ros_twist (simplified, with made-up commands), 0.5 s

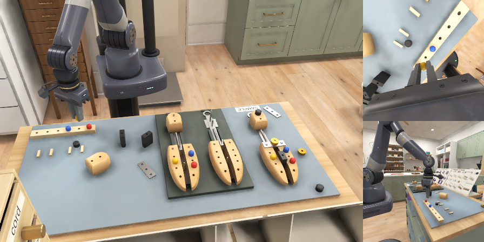R 385 -219 86, 0 0 -100, -74 -68 0, 17. Base. Camera 1285 -153 766, -72 25 -64, 32 95 1

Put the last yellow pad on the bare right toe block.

twist: {linear: {x: 0.140, y: 0.179, z: 0.081}, angular: {x: 0.00, y: -0.01, z: 0.43}}
gripper: {position: 0.011}
cmd_vel: {linear: {x: 0.000, y: 0.000}, angular: {z: 0.000}}
